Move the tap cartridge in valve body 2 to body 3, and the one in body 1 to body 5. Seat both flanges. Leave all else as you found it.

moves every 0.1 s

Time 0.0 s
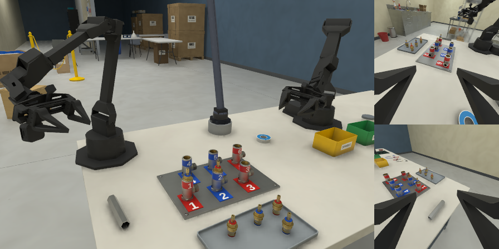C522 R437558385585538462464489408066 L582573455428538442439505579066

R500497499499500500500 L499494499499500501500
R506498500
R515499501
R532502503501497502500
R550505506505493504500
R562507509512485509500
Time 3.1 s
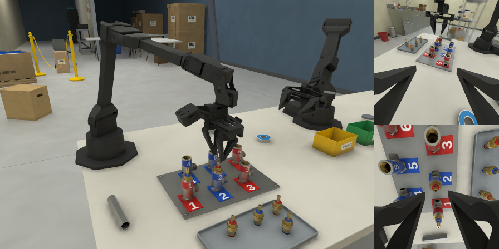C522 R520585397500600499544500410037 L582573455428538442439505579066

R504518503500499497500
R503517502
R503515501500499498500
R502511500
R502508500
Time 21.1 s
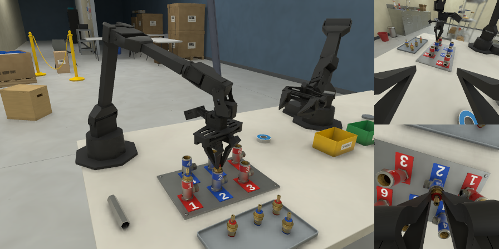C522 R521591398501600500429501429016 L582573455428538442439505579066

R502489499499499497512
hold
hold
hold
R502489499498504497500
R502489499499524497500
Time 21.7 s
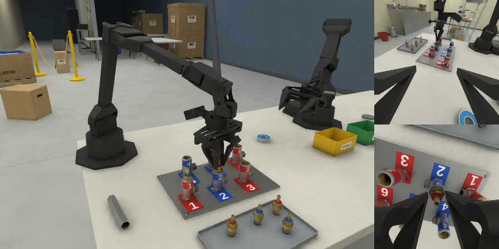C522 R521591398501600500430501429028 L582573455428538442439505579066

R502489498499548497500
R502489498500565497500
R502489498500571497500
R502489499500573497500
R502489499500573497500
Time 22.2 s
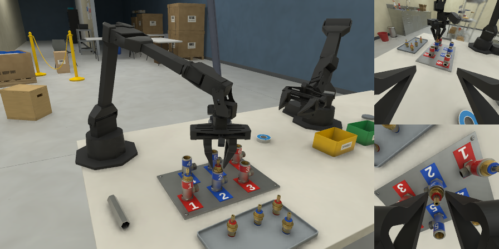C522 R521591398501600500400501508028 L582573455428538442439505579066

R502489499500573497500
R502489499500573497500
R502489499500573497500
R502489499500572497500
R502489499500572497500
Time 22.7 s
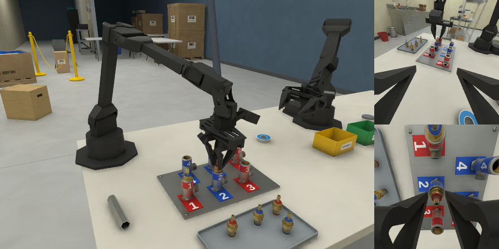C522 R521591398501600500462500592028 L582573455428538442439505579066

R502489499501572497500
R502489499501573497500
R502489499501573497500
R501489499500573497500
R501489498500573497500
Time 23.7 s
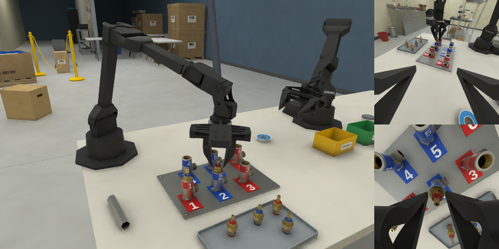C522 R521592398501600500598499478028 L582573455428538442439505579066

R503488499500572497500
R503488499500572497500
R503488499500569497500
R503488499500549497500
hold
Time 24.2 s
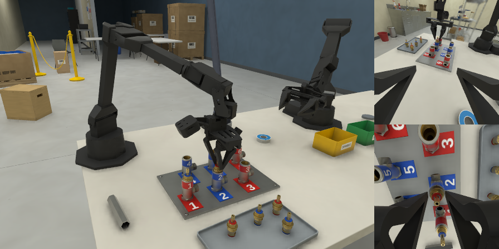C522 R521591398501600500533500406028 L582573455428538442439505579066

hold
hold
R503488499498501497472
hold
hold
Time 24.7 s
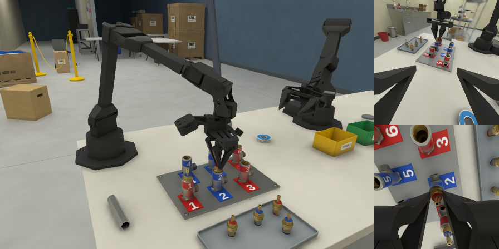C522 R521591398501600500527500404016 L582573455428538442439505579066

hold
hold
hold
R502488499498487498500
R502488499498464498500
R502489499497442498500
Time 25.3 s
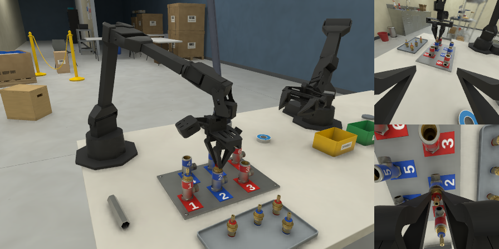C522 R521591398501600500540499408016 L582573455428538442439505579066

R502489499497430498500
R502489499497428498500
R502488499497427498500
R502488499497427498500
R502488499497427498500
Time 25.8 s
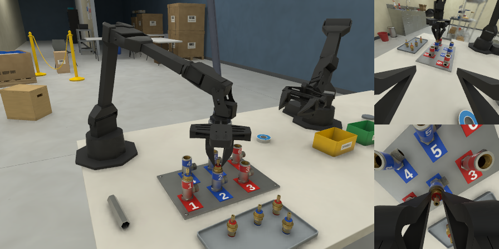C522 R521591398501600500600499490016 L582573455428538442439505579066

R502488499497427498500
R502488499497427498500
R502488499497427498500
R502488499497427498500
R502488499497427498500
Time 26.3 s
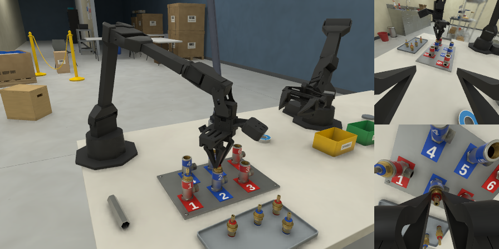C522 R521591398502600500554499584016 L582573455428538442439505579066

R502488499497427498500
R502488499497427498500
R502488499497427498500
R502488499497427498500
R502488499496428498500
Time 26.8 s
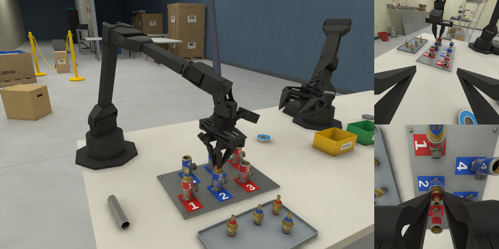C522 R521591398502600500441501581016 L582573455428538442439505579066

R502488499496428498500
R502488499496427498500
R502488499496427498500
R502488498496427498500
R502488498496427498500
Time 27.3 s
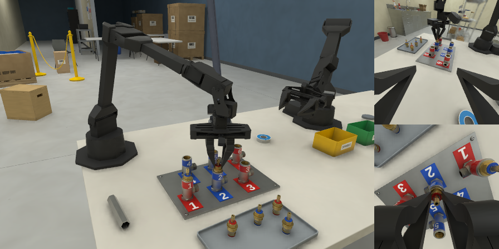C522 R521591398501600500400501497016 L582573455428538442439505579066

R502488498497426498500
R502488498497440498500
R502488498497463497500
R502488498498485497500
hold
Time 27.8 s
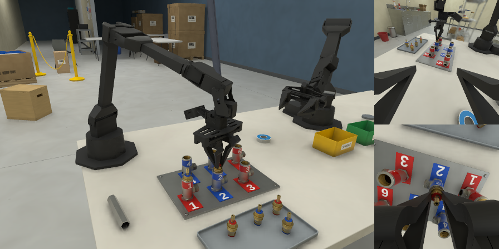C522 R521591398501600500429501429016 L582573455428538442439505579066

hold
R503488498498500497512
hold
hold
hold
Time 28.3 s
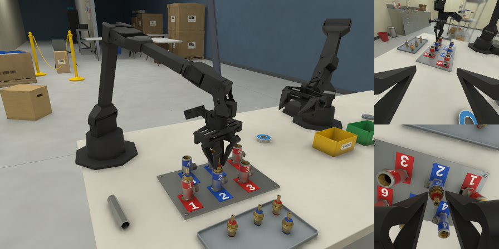C522 R521591398501600500430501429028 L582573455428538442439505579066

R503488499499513497500
R503488499499536497500
R503488499500557497500
R503488499500569497500
R503488498500572497500
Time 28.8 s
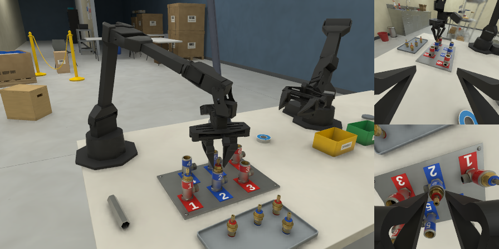C522 R521591398501600500401501487028 L582573455428538442439505579066

R503488498500573497500
R503488498500572497500
R503488498500572497500
R503488499500573497500
R503488499500573497500
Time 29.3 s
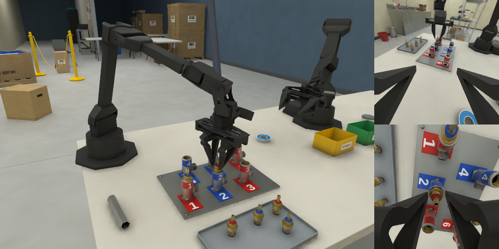C522 R521591398501600500443501582028 L582573455428538442439505579066

R503488499500573497500
R503488499500572497500
R503488499500572496500
R503488498500572496500
R503488498500573496500
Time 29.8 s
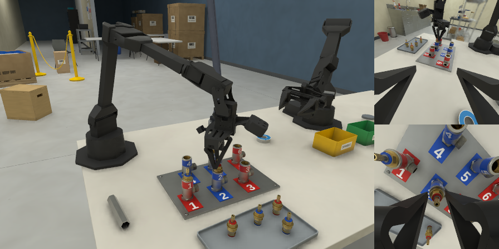C522 R521591398501600500545500589028 L582573455428538442439505579066

R503488499500573496500
R503488499500573496500
R503488499501573496500
R503488499501573496500
R503488499501573497500
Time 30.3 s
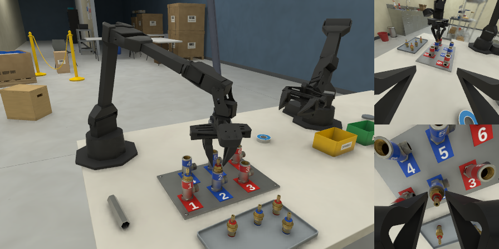C522 R521591398501600500600499501028 L582573455428538442439505579066

R502488498500573497500
R502489498500573497500
R502489498500573497500
R502489498500573497500
R502489498500560497500
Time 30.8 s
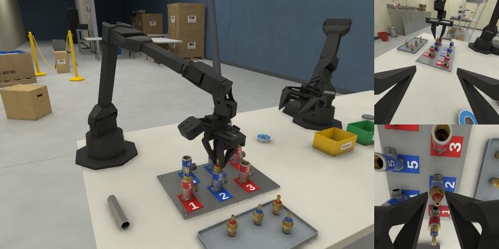C522 R521591398501600500547500412028 L582573455428538442439505579066

R503489498499537497500
hold
hold
R503489498498501497472
hold
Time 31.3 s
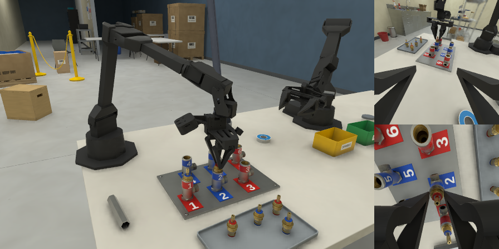C522 R521591398501600500527500404019 L582573455428538442439505579066

hold
hold
R502489499498496497500
R502489499498477497500
R502488499497455498500
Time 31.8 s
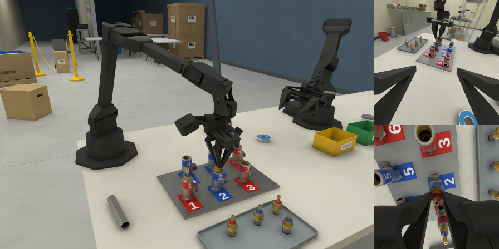C522 R521591398501600500539499408016 L582573455428538442439505579066

R502488499497439498500
R502488499497434498500
R502488499497433498500
R502488499497432498500
R502488499497432498500
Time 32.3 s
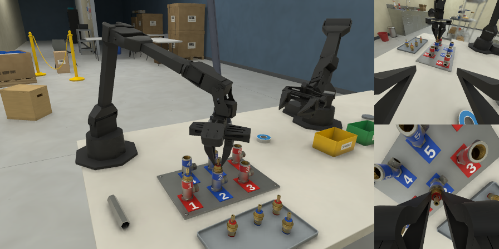C522 R521591398502600500596498472016 L582573455428538442439505579066

R502488499497432498500
R502488499497433498500
R502488500497433498500
R501487500497432498500
R501487499497432498500
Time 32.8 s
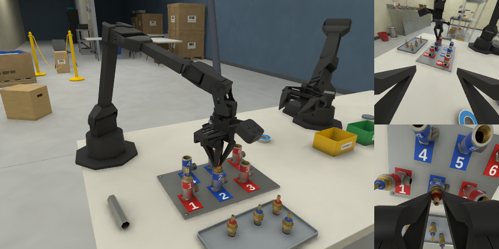C522 R521591398502600500568499574016 L582573455428538442439505579066

R501487499497432498500
R501487499496433498500
R501487499496433498500
R501487499496432498500
R501487499496432498500
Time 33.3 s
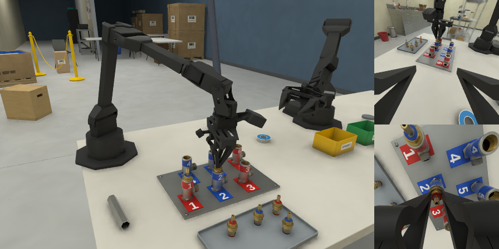C522 R521591398502600500473500596016 L582573455428538442439505579066

R501487498496432498500
R501487498496432498500
R501487498496432498500
R501487498496432498500
R501486498496435498500
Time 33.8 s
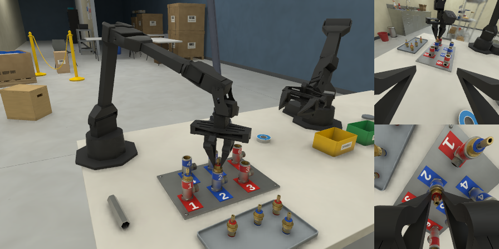C522 R521591398502600500404502528016 L582573455428538442439505579066

R501486498496445498500
R502487498497459498500
R502487498497476498500
R502487498498489497500
hold
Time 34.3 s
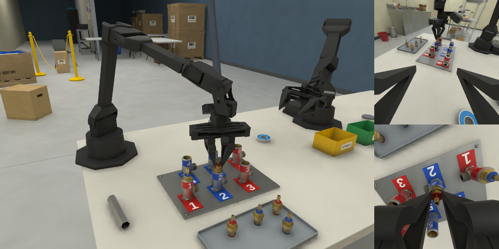C522 R521591398501600500402501482016 L582573455428538442439505579066

hold
R502481498
R502475498
R503464498
R505455499498499497500
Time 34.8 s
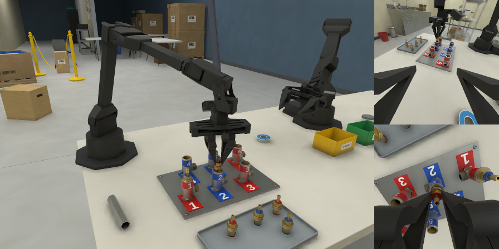C522 R521587398501600500402501481016 L582573455428538442439505579066

R511453503498493497500
R518456507497484496500
R527465512497473496500
R533475515497466497500
R536487516497461498500
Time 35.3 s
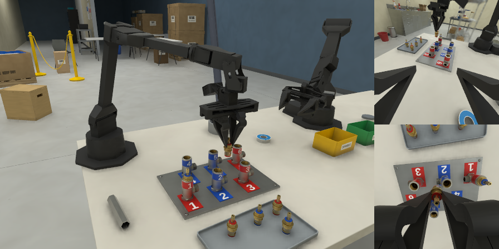C522 R528576401503600499412502453016 L582573455428538442439505579066

R536495516498460499500
R536500516498463499500
R533503514498469499500
R524507511498480499500
R515509506
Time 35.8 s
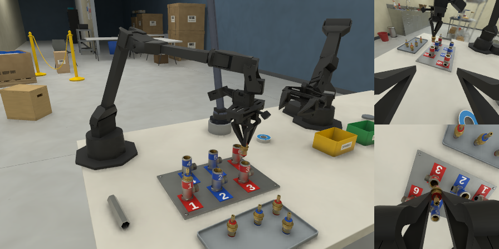C522 R540580408502600499441500419016 L582573455428538442439505579066

R508508501
R505506498
R502505499
R501504499
hold
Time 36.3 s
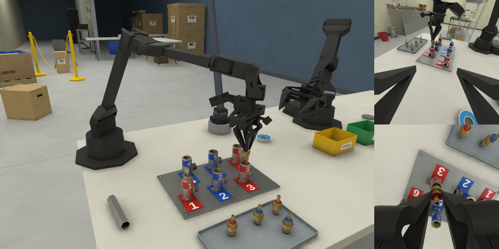C522 R541584408503600499442500418016 L582573455428538442439505579066

hold
hold
hold
R503497499501499499500
R503497498501499500500
R504496498
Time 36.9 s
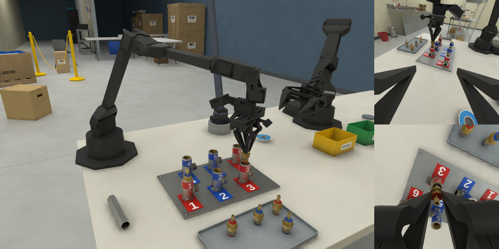C522 R541585408502600499443501418016 L582573455428538442439505579066

hold
hold
hold
R502493498500500499500
R500495499501500500500
R500498499
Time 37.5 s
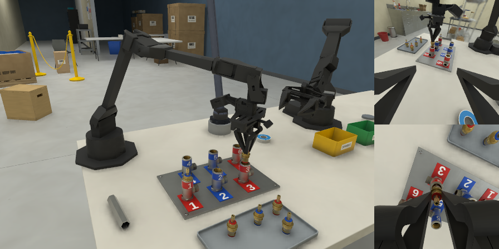C522 R541586408500600501443500418016 L582573455428538442439505579066

R501500499
R502502499
R502504499
R501503499
hold
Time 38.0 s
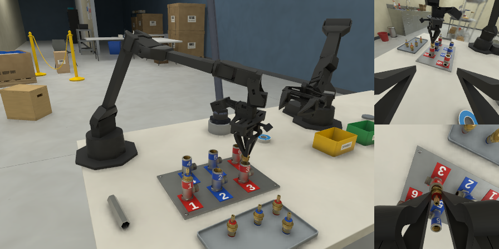C522 R541588408500600501443501418016 L582573455428538442439505579066

hold
hold
R501500499499500498500
R501503499499500497500
R501503500
R501501499499504497500
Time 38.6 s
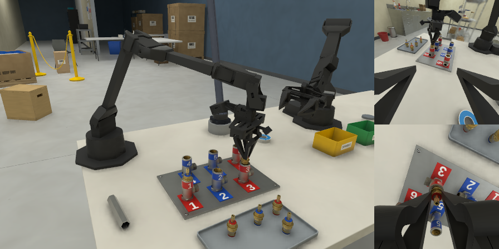C522 R541590408501600501443501418016 L582573455428538442439505579066

R501497499499523497500
R501496499500546498500
R501496499501563498500
R501496499501568498500
R501496499501569498500
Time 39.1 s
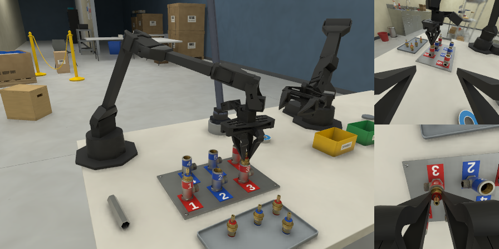C522 R541591408502600500409502458016 L582573455428538442439505579066

R501496499501569498500
R501496499501570499500
R501495499501570499500
R501495499501570499500
R501495499501569499500
